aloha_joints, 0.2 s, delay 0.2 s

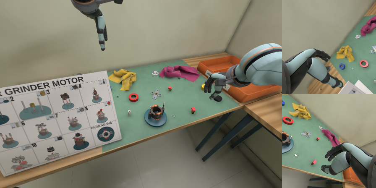R joints 86 98 -65 128 97 -82 88, 478 -312 201, 0 0 -100, 99 -13 0, 22, tips 12 22 104, 20 57 105, 5 57 105. L joints 131 49 -89 80 120 -95 94, 593 74 361, 0 -2 -100, -100 -10 1, 72, tips 13 3 105, 21 -81 105, 6 -81 105. Torso joints 202. Base. Camera 175 -10 507, 72 -8 -69, -10 -100 2
[2.278, 0.858, -1.552, 1.395, 2.086, -1.664, 1.637, 0.90, 0.013, 0.003, 0.105, 0.021, -0.081, 0.105, 0.006, -0.081, 0.105, 1.500, 1.717, -1.134, 2.230, 1.687, -1.427, 1.540, 0.28, 0.012, 0.022, 0.104, 0.020, 0.057, 0.105, 0.005, 0.057, 0.105, 0.202, 0.000, 0.000, 0.000]

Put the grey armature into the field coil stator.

[2.206, 1.129, -1.513, 1.503, 2.083, -1.601, 1.365, 0.90, 0.013, 0.003, 0.105, 0.021, -0.081, 0.105, 0.006, -0.082, 0.105, 1.500, 1.717, -1.134, 2.230, 1.687, -1.427, 1.540, 0.28, 0.012, 0.021, 0.104, 0.020, 0.057, 0.105, 0.005, 0.057, 0.105, 0.202, 0.000, 0.000, 0.000]
